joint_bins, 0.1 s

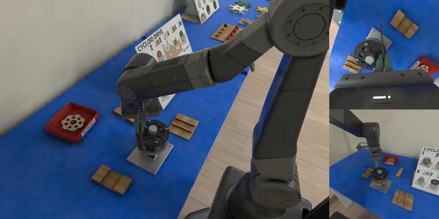R joints -10 23 98 0 59 -119, 472 7 159, 1 0 -100, 77 64 1, 3. Torso joints 414. Base. Camera 220 444 736, 27 -67 -69, -89 -45 9

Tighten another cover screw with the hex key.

128 128 128 128 128 113 0 128 128 128 128
